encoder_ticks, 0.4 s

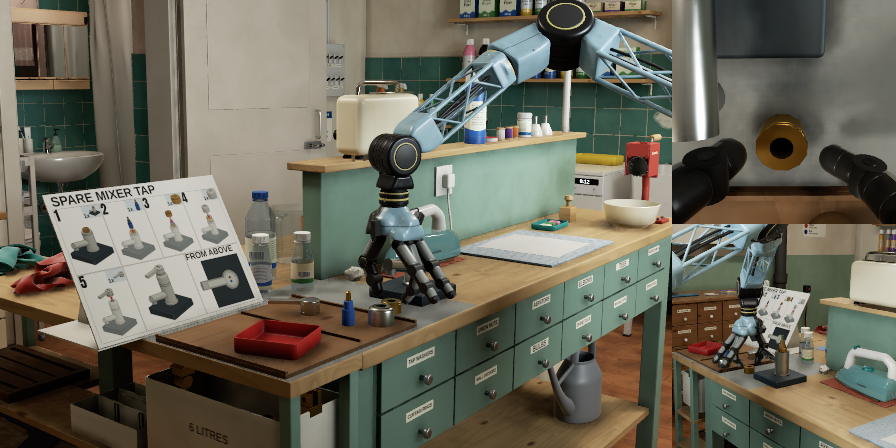R joints 0 61 51 91 -56 56 -110, 682 395 48, 1 0 -100, -100 0 -1, 52, tips 0 -39 176, 30 122 160, 0 36 178, -30 125 157. Torso joints 570. Camera -391 1740 482, 66 -73 -17, -74 -67 0
2044,2747,2627,3084,1408,2681,800,52,0,-39,176,30,122,160,0,36,178,-30,125,157,570

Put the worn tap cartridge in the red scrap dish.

2057,2645,2603,3120,1483,2658,1114,36,0,-30,175,30,123,158,0,25,176,-30,123,159,570
